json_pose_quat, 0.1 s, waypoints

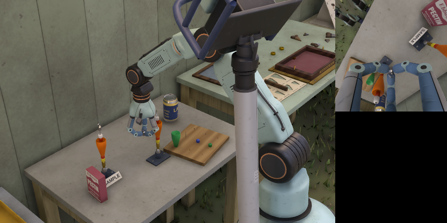R 509 83 183, 0 0 -100, 97 26 0, 9, tips 0 -13 132, 11 6 132, -10 5 132. Base. Camera -591 917 1119, 65 -56 -52, -66 -75 -2
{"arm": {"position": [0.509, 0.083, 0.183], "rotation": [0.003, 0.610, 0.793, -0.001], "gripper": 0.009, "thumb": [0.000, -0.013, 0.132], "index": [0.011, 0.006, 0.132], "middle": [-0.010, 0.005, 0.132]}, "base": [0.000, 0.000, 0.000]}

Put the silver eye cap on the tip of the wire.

{"arm": {"position": [0.513, 0.075, 0.199], "rotation": [0.003, 0.700, 0.714, -0.001], "gripper": 0.000, "thumb": [0.000, -0.011, 0.131], "index": [0.009, 0.004, 0.131], "middle": [-0.007, 0.004, 0.130]}}
